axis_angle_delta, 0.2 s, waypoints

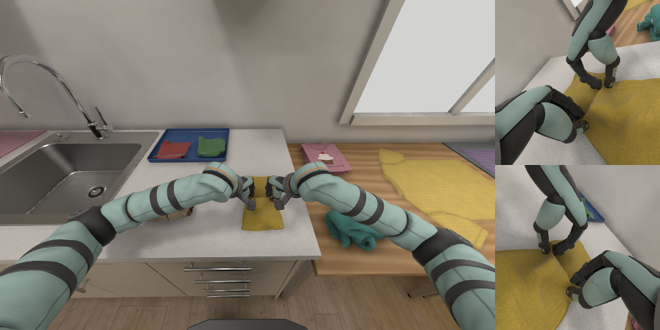R 471 -77 923, -1 11 -99, 93 38 3, 2, tips 14 36 102, 17 47 104, 4 52 105. L 470 -3 923, -2 -12 -99, -92 38 -3, 1, tips 14 -36 102, 18 -48 104, 4 -52 104. Base. Head 0 35. Camera 151 0 1365, 73 0 -68, 0 -100 0

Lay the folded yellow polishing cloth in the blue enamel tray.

right position: 0.0 -0.2 0.2; rotation: 0.28 0.93 -0.25 0.3; gripper: 0.0; thumb: 0.1 1.0 -0.5; index: 0.0 -0.9 -0.3; middle: 0.0 -0.7 -0.2
left position: 0.0 0.1 0.3; rotation: 0.42 0.83 0.36 0.3; gripper: 0.0; thumb: 0.1 -1.0 -0.4; index: -0.1 0.9 -0.3; middle: 0.0 0.6 -0.2
base: 0.0 0.0 0.0
